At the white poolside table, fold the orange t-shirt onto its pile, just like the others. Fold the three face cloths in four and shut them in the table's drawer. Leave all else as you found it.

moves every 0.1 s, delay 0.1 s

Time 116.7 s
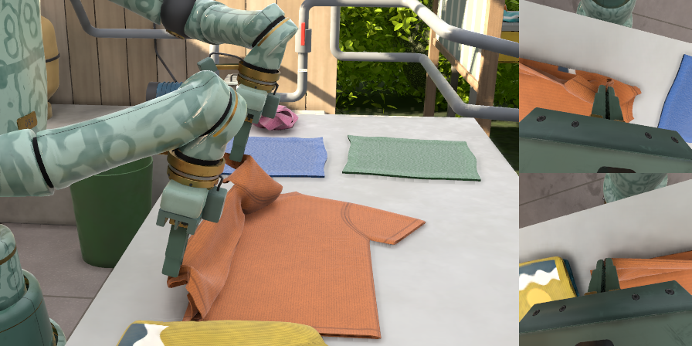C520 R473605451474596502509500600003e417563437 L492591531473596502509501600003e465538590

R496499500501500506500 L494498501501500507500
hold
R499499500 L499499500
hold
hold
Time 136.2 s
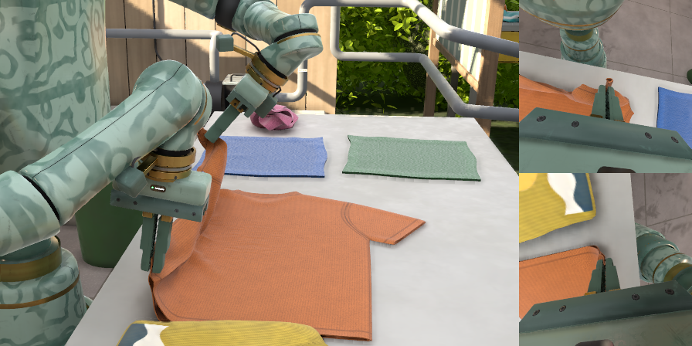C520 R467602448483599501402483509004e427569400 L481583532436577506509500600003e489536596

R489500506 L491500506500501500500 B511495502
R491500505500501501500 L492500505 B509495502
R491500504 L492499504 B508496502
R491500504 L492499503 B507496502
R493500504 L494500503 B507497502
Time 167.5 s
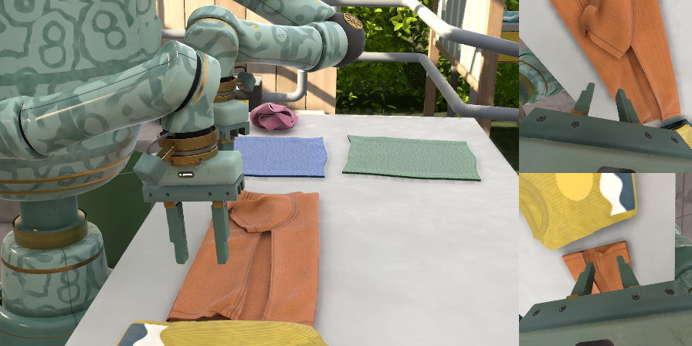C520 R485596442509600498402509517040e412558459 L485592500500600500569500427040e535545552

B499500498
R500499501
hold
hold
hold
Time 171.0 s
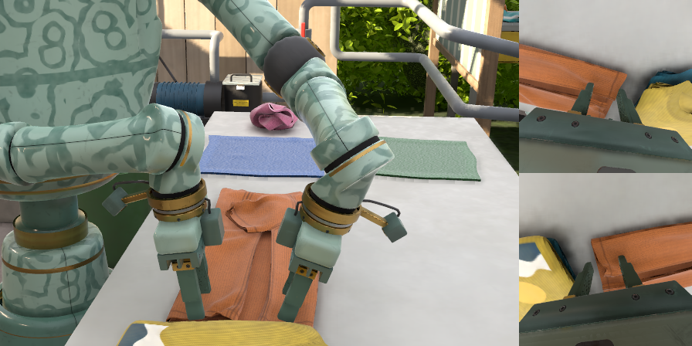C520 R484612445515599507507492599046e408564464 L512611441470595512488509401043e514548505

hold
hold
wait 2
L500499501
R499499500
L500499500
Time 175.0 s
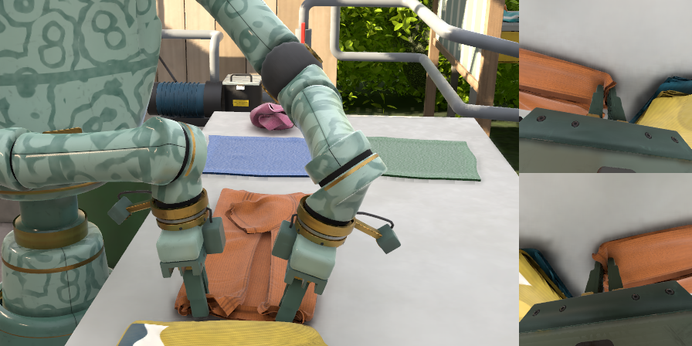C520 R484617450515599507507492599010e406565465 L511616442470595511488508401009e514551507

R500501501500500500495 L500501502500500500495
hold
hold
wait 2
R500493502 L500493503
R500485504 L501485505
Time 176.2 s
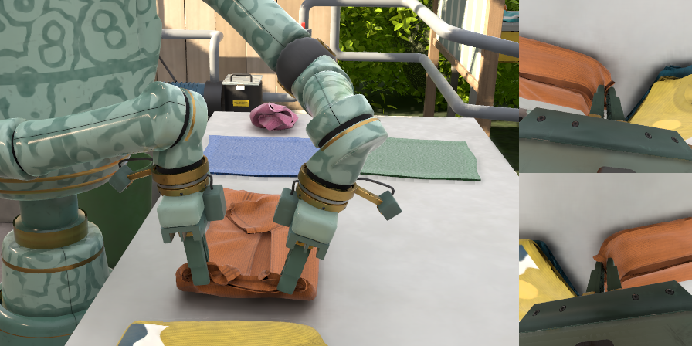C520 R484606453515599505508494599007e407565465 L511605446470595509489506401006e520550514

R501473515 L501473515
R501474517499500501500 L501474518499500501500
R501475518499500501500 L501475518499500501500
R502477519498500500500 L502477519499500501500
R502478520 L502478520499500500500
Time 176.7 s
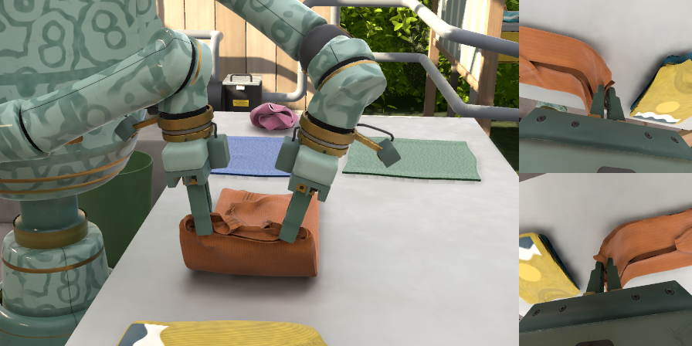C520 R485593461514599502508497600007e409562462 L511592454470595506490503401006e529546524

R501480520499501500500e508491495 L501480520499500500500
R501482519499501501500 L501482519499499501500
R501485518499500501500 L501485517499499501500
R501487516 L501487515
R500492510 L500492509
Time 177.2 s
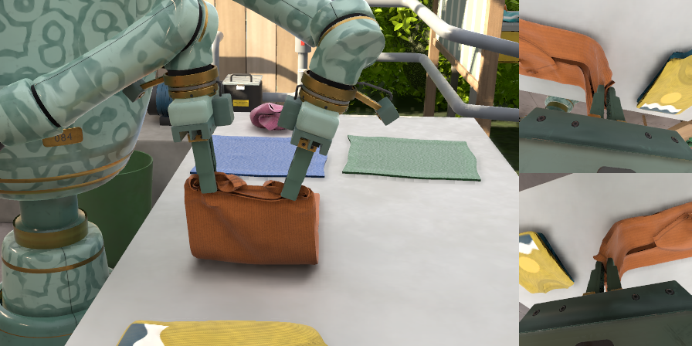C520 R486583471514599499509500600007e413558461 L512582464469595503491501400006e536541534

R500497503500500500500 L500496503
hold
hold
hold
hold
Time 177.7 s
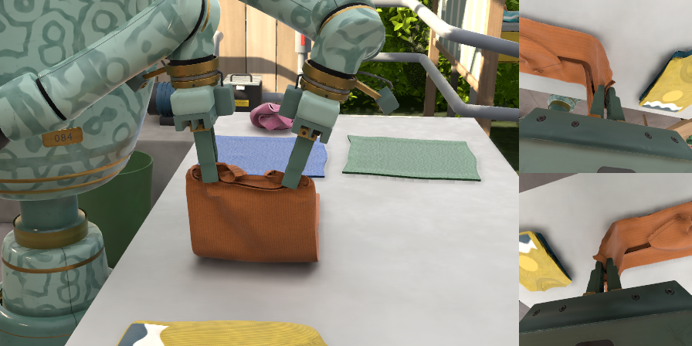C520 R486581474514599499509500600007e414557461 L512580466469595503491501400006e537539536

L500500500499500500500
hold
B499501500
B494504500
B486510500
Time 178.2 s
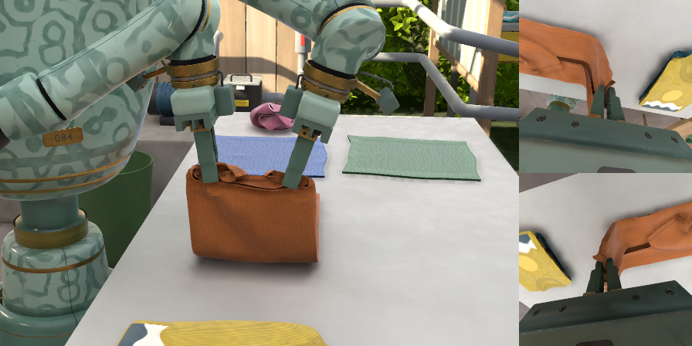C520 R486581474514599499509500600007e414557461 L512580467469595503491500400006e537540537

B478515500
R500499504499500500500 B472520500
B468523500
B465526499
R499499500 B463527499
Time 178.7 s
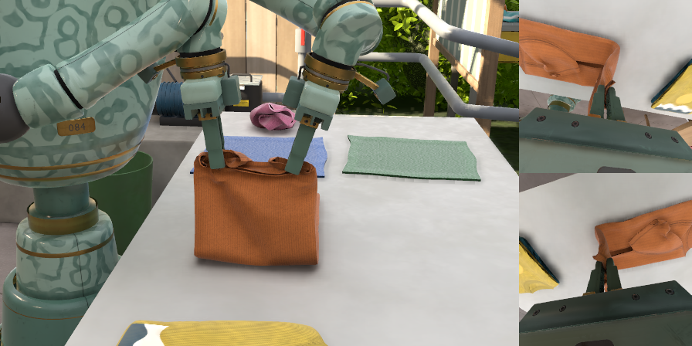C520 R487581491514599499509500600007e415557476 L514580483469595503491500400006e538540551

B463526500
B465524500
B469522500
B474519500
B481514500
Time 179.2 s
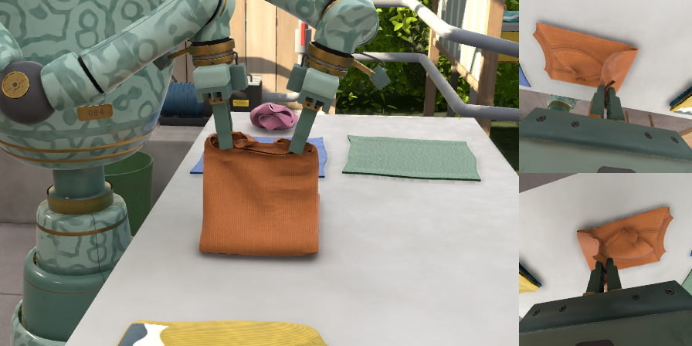C520 R489581513514599499509500600007e417557498 L516580506469595502491500400006e540540574

B488508500
hold
hold
R500500499
hold
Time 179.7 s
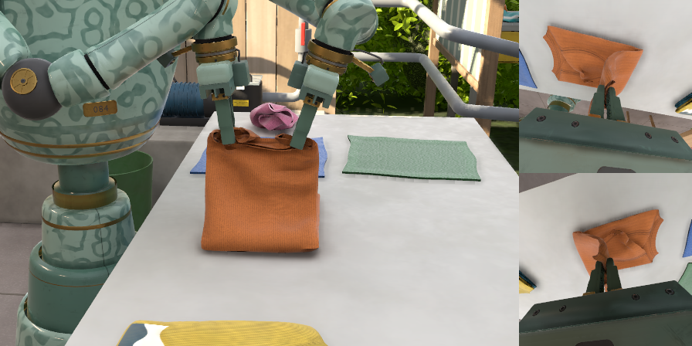C520 R490581518514599499509500600007e418557505 L516580510469595503491500400006e541540581

hold
hold
hold
hold
R500499499 L500499499
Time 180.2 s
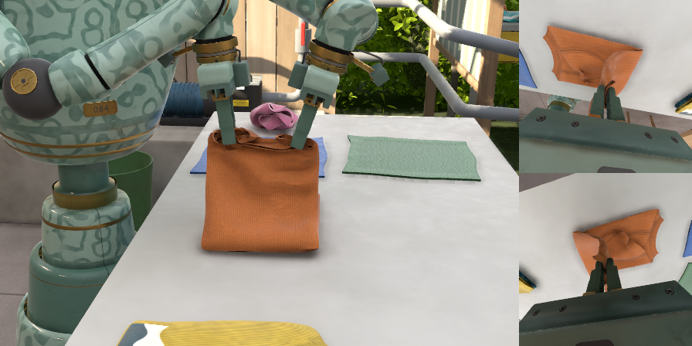C520 R490581518514599499509500600007e418557505 L516580510469595503491500400006e541540581

R499499497 L499499497 B498502500
R499500495 L499500495 B495503500
R499500493 L499500493 B493505500
R498499491 L498499491 B492506500
R498499488 L498499488 B490507500
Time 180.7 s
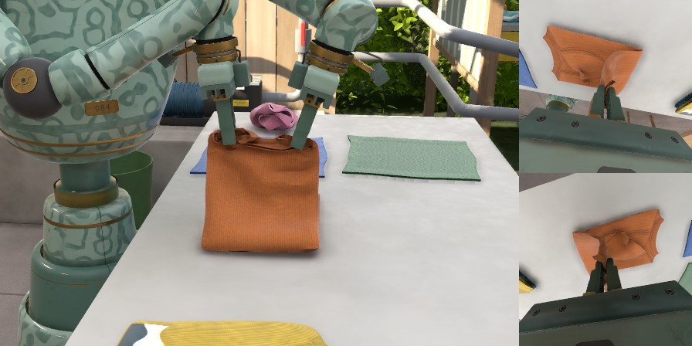C520 R490581518514599499509500600007e418557506 L516580510469595503491500400006e541540581

R498500486 L498500486 B489507501
R497499486 L498500486 B488508501
R497499486 L498500485 B488509500
R498500485 L498500485 B487509500
R499500485 L498499485 B487509500
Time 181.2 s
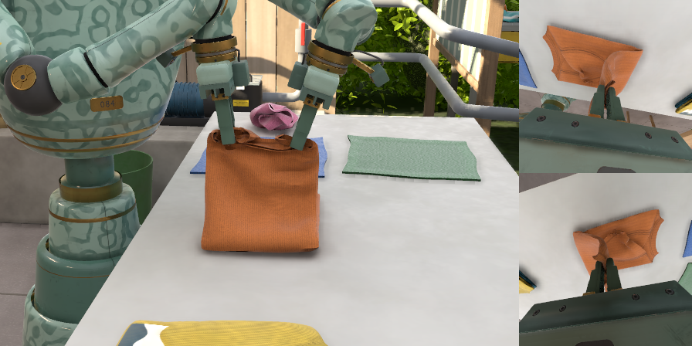C520 R490581518514599499509500600007e417556510 L516580510469595503491500400006e539540581

R498499486 L498499486 B488509501
R498499487 L499499487 B490508500
R499499488 L499500489 B491506500
R498499490 L499500491 B492505500
R498499494 L498499493 B494504501
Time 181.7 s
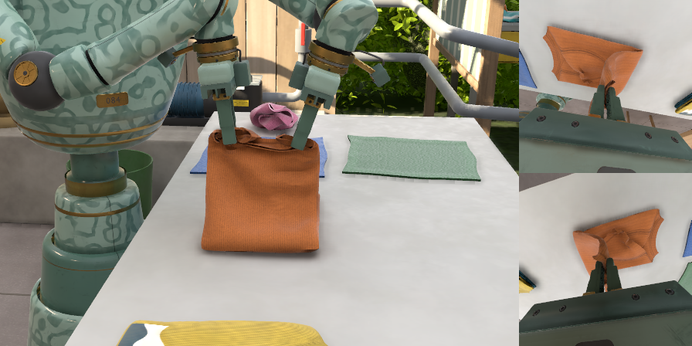C520 R490581517514599499509500600007e416556515 L516580510469595503491500400006e537540581

R499500497 L499499496 B496503500
hold
hold
hold
hold
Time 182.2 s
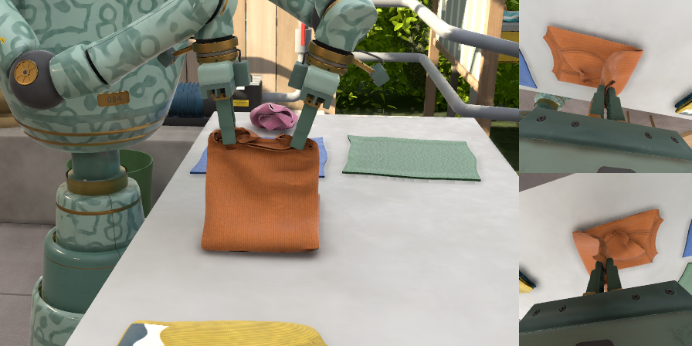C520 R490581518514599499509500600007e416556517 L516580511469595503491500400006e536539581

hold
hold
R498499499 L498499498 B500500502
R497499497500501500500 L497499496500501500500 B499500504
R496500495500502500500 L495500494500502500500 B499501507
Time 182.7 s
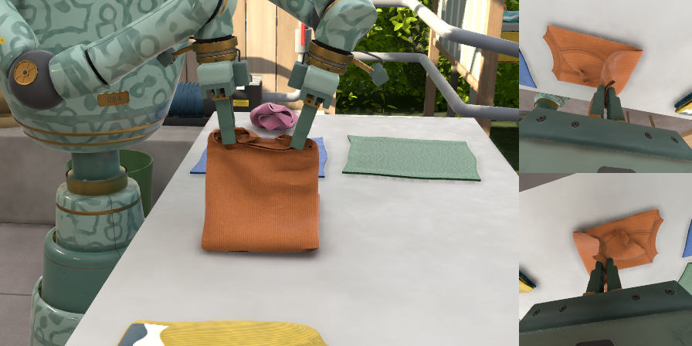C520 R490581518514599499508500600007e416556517 L516580510469595502492500400006e536539581

R494500493500502500500 L493500492500502500500 B498501511
R492499491500503500500 L492500489500502500500 B498501514
R491499490500503500500 L490499486500503500500 B497501516
R490499488500503500500 L489499484499504500500 B497501518
R489500487500504500500 L488499483499504500500 B497501520
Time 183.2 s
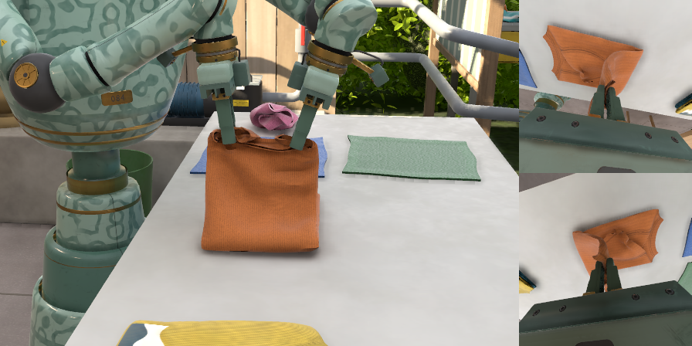C520 R490581518514599499509500600007e417557516 L516580510469595503491500400006e533539581

R488499487500505500500 L487500483500504500500 B497501521
R488500485500505500500 L487500482500504500500 B497501522
R487499485500504500500 L486499481499505500500 B497501523
R487499485500504500500e488500488 L486499481499505500500 B496502524
R488499485499504500500 L486499481500504499500 B496502523
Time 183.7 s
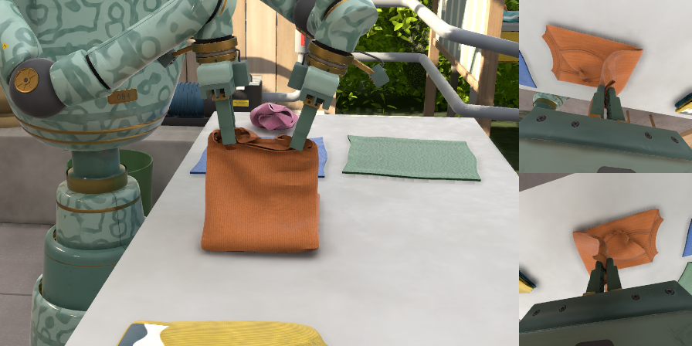C520 R490581517514599499509500600007e417558513 L516580510469595502491500400006e528538581

R488499486499505500500 L487500482500504499500 B496501522
R488500487500505500500 L487500483500504500500 B497501521
R489500487500504500500 L488499483500504500500 B497501520
R491500490500503501500 L490499486499503500500 B498501517
R492500491500502501500 L492500488499503500500 B498501515
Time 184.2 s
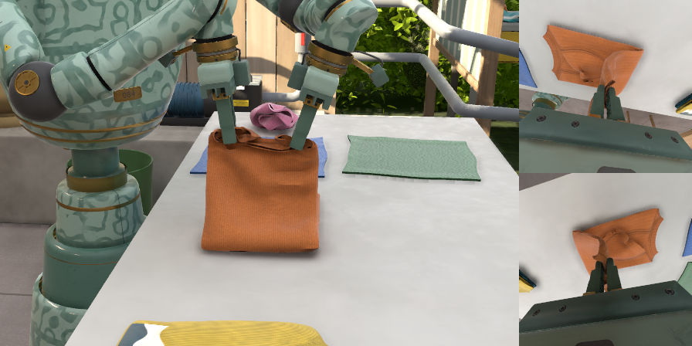C520 R490581518514599498509500600007e418559511 L516580511469595503491500400006e521534581

R494499492500502500500 L493500490 B498501512
R495499494500502500500 L494499492500501500500 B498501509
R496499497 L496499496500501500500 B499500506
R498500499 L498499498
hold
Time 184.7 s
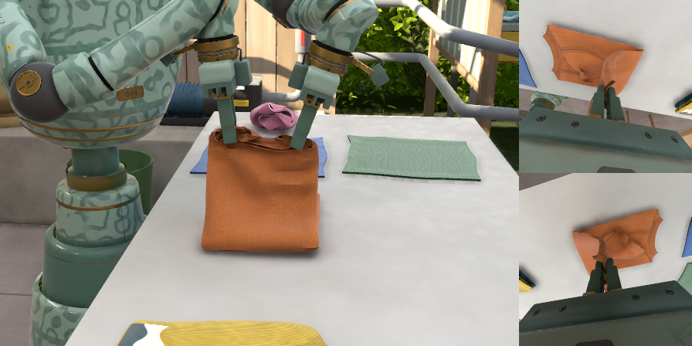C520 R490581518514599498508500600007e419559509 L516580511469595502492500400006e517533581

hold
hold
R500504507499500500500 L500503507498500500500
R501508513498500500500 L501508513497499500500
R501512517497501500500 L502512518497498500500
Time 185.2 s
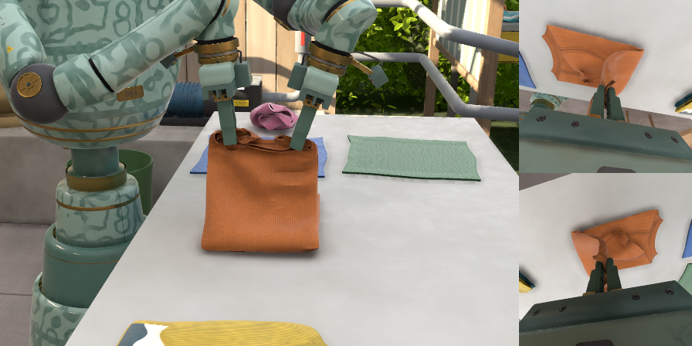C520 R490582519514599498508501600007e419560510 L516581512469595501492498400006e518534582

R501513518496501500500 L502513520496499501500
R501516519496500501500 L501515520496499501500
R501517519496500501500 L501516520496498500500
R501519519496501500500 L502518520495498500500
R501519519496501500500e498510518 L502519520495499501500
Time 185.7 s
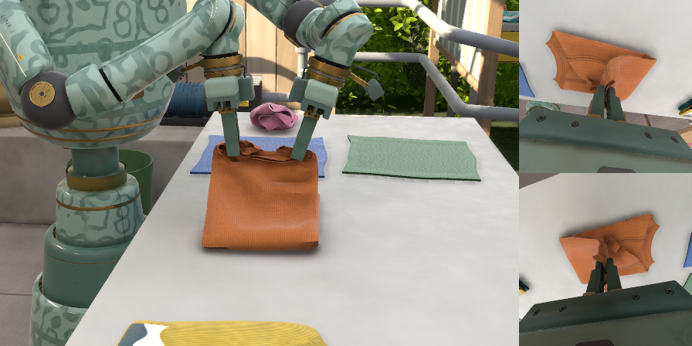C520 R491590529513599491509508599007e419564518 L517589522469595493495491401006e523544597

R501520518496501500500e498509518 L501521520495499501500
R501521517496501500500e498509520 L501521519496499500500
R501522517496500500500e497509521 L502521518496499500500
R500521516496500500500 L501520517496498501500
R500520514496501500500 L501520516496498501500
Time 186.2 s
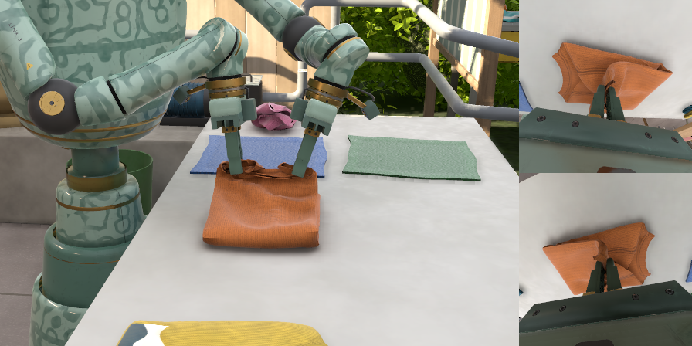C520 R492602538512598484510515598007e418569529 L518600532468594484497482402006e524553611

R500519512497501500500 L501519514496499500500
R501518511497500500500 L501518512496499500500
R500515509497500500500 L501515510497499500500
R500509506 L501509506498499500500
hold
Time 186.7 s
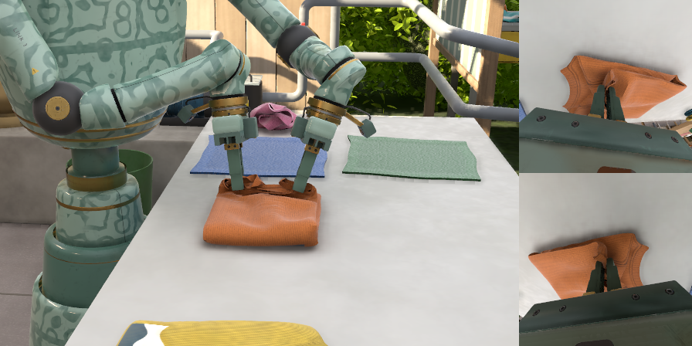C520 R492611544512597478511521597007e417572538 L519610539468592477499476403006e521559622

hold
hold
R500500503499500500500e503498496 L500500503498500500500
R500501506497501501500e505497495 L501501506497499500500
R500502506496501501500e505497497 L502502507497499500500
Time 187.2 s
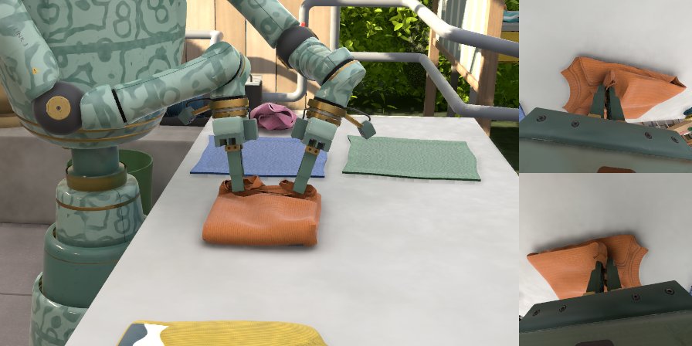C520 R492612545512597477511522597007e417572539 L519610539468591475500474403006e521560624

R500502506497500500505e504497498 L501502506497499500505
R500501504498500500500 L501501504
R500500502499500500503 L500500502499500500503
hold
R500499501500500500507 L500499501500500500508
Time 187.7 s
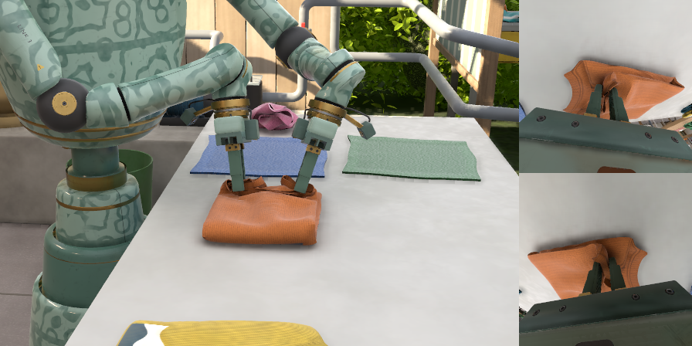C520 R492612547511596473512526596015e419571538 L519611542468591472501471404014e520561628

hold
R500499502501500500500 L500499502
R500499505503500500500 L500499505502501500500
R500499509505500499500e501500498 L500499509504501500500
R501499512506499499500e501499497 L500499511506502500500
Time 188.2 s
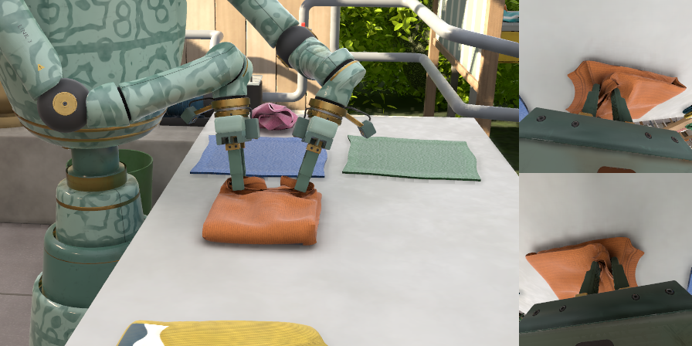C520 R492612549511596475512523597022e419571538 L520611543468591474500472404022e521560629

R501499512506499499500e501499498 L501500512506502499500
R501500512506499500500e501499500 L502499511506502499500
R501500511506499500500e501500499 L501499512506502500500
R501499511506499499500e500500499 L500499512506502500500
R501498511505499499504 L500498511506502499503
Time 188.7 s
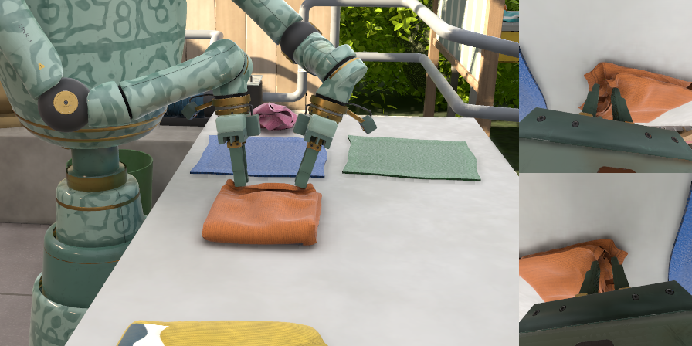C520 R493612555512598486510513599022e419571537 L520610549468594485497483401022e523558629

R500492508505499499500 L501492508507502499500
R500484505506499499504 L500485504508503499505
R500480503506499500500e502499499 L500481502509503499500
R500480501506499500508e502500503 L500480501509503499507
R499478494506500500500e500500501 L499479493507503500500
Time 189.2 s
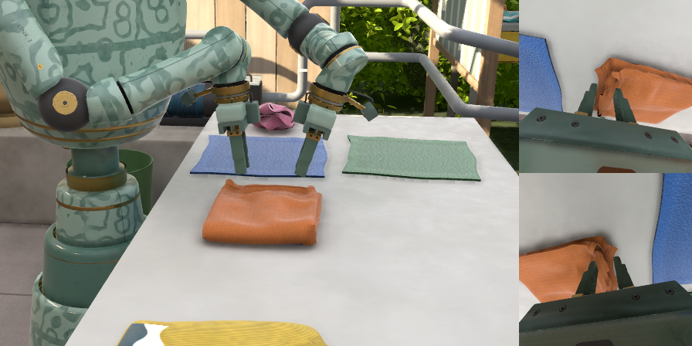C520 R493605558514599497509502600038e420571537 L520604552470595500492497400037e527553626

R498476486506500499507e500498492 L498478484506502500507
R497476480506499499500 L497477480506502500500
R497479480505499500500 L497478481506502500500
R499486488503500500500 L499485488
R500495496501500500500
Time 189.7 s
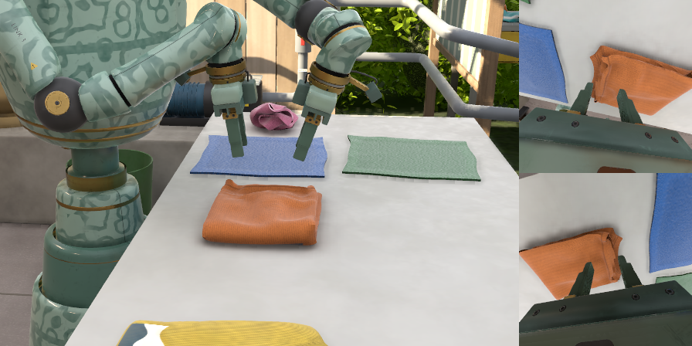C520 R492594550515599507508492599045e420569532 L520593544470595511489508401044e530545612

hold
L499500500
hold
B503498498
B507493493
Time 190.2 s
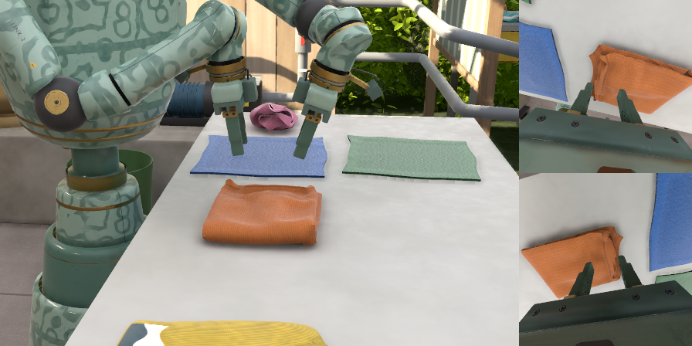C520 R492593550515599507508491599045e420569531 L520592544470595511489508401044e530544611

B512488488
R499500498 B517484484
B521481481
B523479479
B525478477
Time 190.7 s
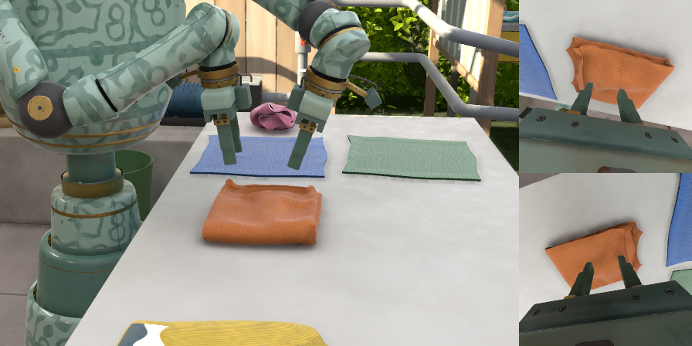C520 R490593534515599506513492599045e417569521 L517592527470595513483508402044e531544596

B525477476
B524477477
B522479479
B520482482
B516486486
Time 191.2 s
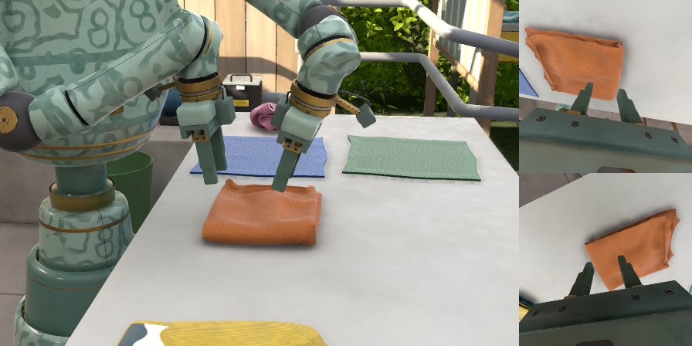C520 R484593511516599505521491597045e410569504 L510592502472595515475508403044e530544569

B511490490
B505495495
hold
hold
hold
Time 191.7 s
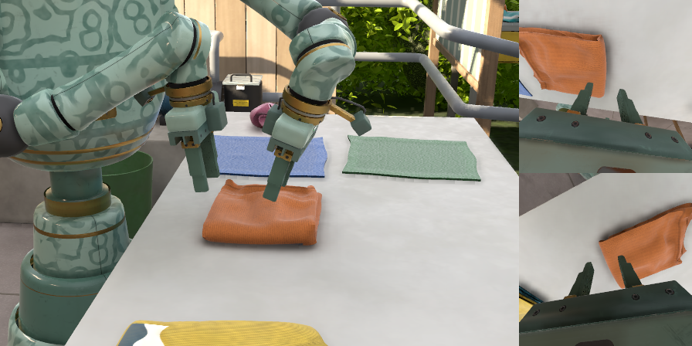C520 R482593504516599505523491597045e407569497 L508592494472595516473508404044e529544558

hold
hold
hold
R500500501 L500500501
R503503500501498500500 L503502502501499500500
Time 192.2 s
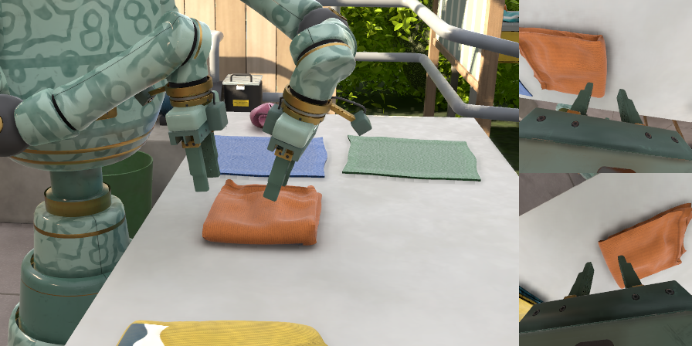C520 R482593504516599505523492597045e408569497 L508592494472595516473508404044e529544558

R507506499502497500500 L506505504501498500500
R509509499502496500500 L508508506502497499500
R509510500502495499500 L508510506502496499500
R507512500502495499500 L507512506503496499500
R506514500502495499500 L507513505503496500500
